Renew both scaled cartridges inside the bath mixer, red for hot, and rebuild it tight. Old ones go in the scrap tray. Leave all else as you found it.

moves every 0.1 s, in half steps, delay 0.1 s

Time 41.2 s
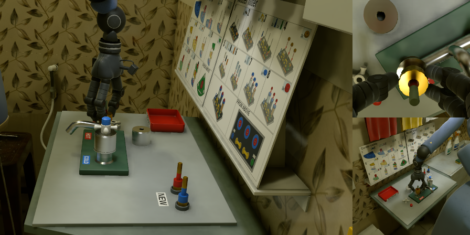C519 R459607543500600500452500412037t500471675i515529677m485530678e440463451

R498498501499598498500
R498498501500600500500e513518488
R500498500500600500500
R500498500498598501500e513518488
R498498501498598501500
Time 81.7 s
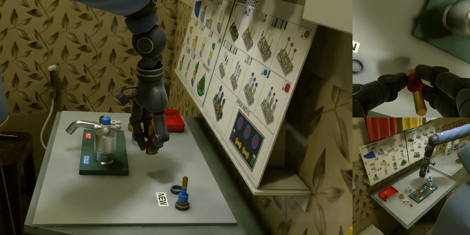C519 R492608500509599514449493586008t500484675i515514676m485517677e434497396

R434472582500520503500e521472544
R434472582498520501500e521466552
R432474583500520500500e522468556
R432476583501522502500e521472559
R434482582501522502500e522472563
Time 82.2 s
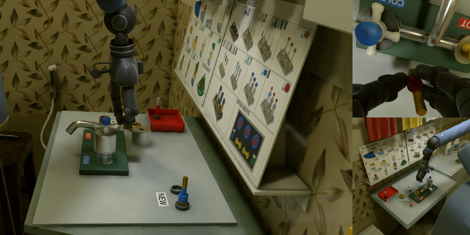C519 R474601521512599511466493594008t500484675i515514676m485517677e439488410

R436486578501520502500e525474567
R447494567501516502500e523484558
R460504550501512502500e521494544
R474512529501508502500
R488512514
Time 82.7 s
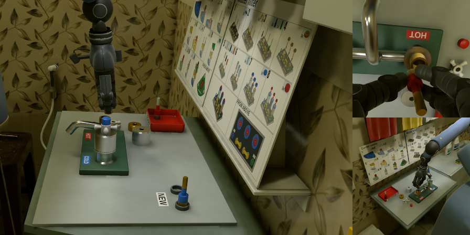C519 R460599539513599510482493598008t500484675i515514676m485517677e445481428

Rm500484493
R497500502500500500500
hold
hold
R500498503
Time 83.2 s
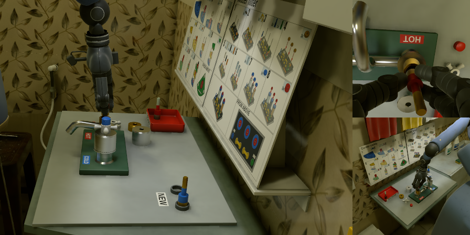C519 R458601541513599510484492598008t500484675i515514676m485516677e447481430

R501502502504500505500
R501506502508500507500
R500508500506500505500
R498506501
R498506504
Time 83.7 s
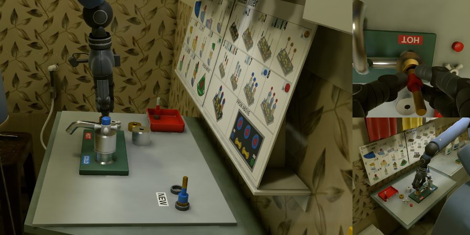C519 R459603541509599513484488598008t500484675i515514676m485516677e447485426

R498506504
R497508502
R498508501
R498510501
R498512501
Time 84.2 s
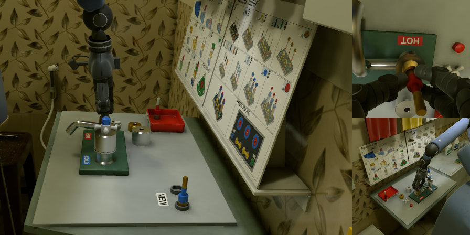C519 R458604541510599514484488598008t500484675i515514676m485516677e448486427

R498512501
hold
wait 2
R497502502t500508497i500495498m500492497
R497498502t500501500i500499500m500499500
R498496501t500499500i500502500m500501500
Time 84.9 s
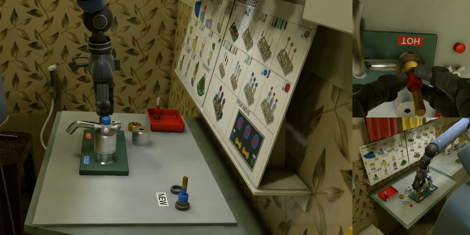C519 R459605541509599514484488598008t500484675i515514676m485517677e449487426

R498496501498500501500t500497500i500503500m500503500
R500486503498500507500t500496500i500504500m500503500
R500474503497500512500
R500464500495500514500i500502500m500502500e489486498
R500462497492500513500t500499500i500502500m500501500e488478507
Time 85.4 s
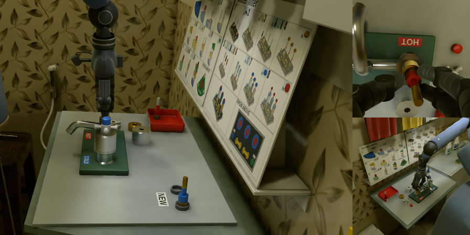C519 R459602541503599512485489598017t500480675i515518677m485520677e448486427

R502474493489500508500t500498500i500503500m500502500
R502488489486500501500t500497501i500504501
R503498490486500498500t500497501
R501504492489500498500t500497501
R499512496m500501501
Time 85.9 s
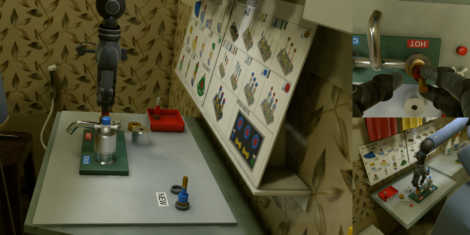C519 R459598538500600502485498599023t500477676i515522677m485522677e446480432

R498518501497500500500i500501501
R497520502
R497526502
R497530502i500504502m500504502
R497534502m500506502
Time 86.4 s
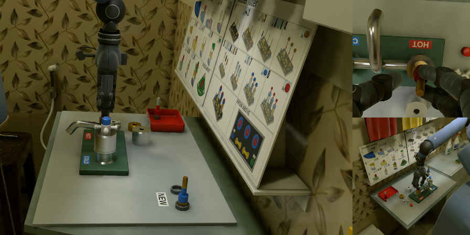C519 R459601538500600501485499599021t500475676i515519676m485519676e448481434

R498538501i500507503m500507503
R498534501i500507503m500507503e514512512
R498528501i500507504m500508504e511508512
R497530500i500508504
R499530498i500509505m500510505
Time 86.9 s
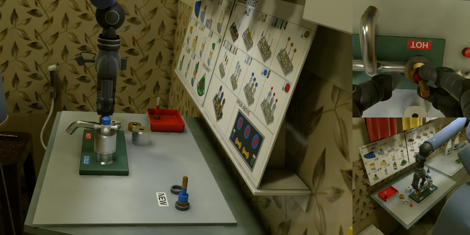C519 R459604538500600502485498599022t500475676i515520676m485520675e450483434

Ri500510505
Ri500511506m500511506
Ri500512506m500512506
R499528498i500513506m500513506
R497512500m500514506
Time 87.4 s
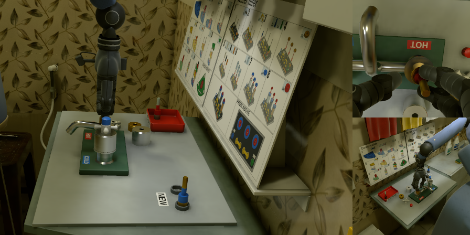C519 R459604538500600503485497599022t500475676i515520676m485520676e450483433

R497492500i500514506m500514506
R498466504m500513505
R496442505t500496500i500512502m500513503
R498430507t500490500i500505498m500505498e470458503
R500442510i500501496m500500496e476464505
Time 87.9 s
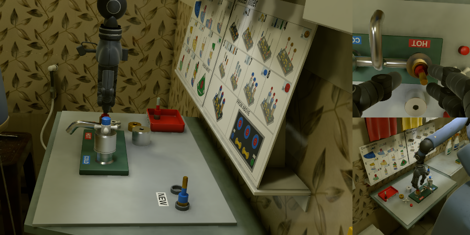C519 R460594538500600501485499599042t500472676i515536682m485537682e445477434

R511470524i500498496m500497496
R523500540i500498498
R536528558
R541546572
R542560576e551536579
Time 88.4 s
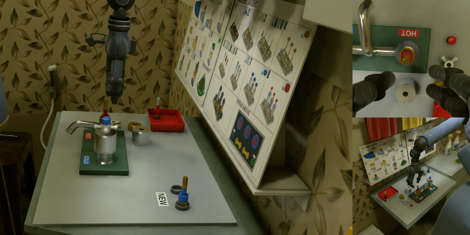C519 R465594548499600500485500599046t500465676i515534678m485533678e448476442

R542566576e550540580
R540568575e547546577
R540568570e544550572
R532556556
R523542540
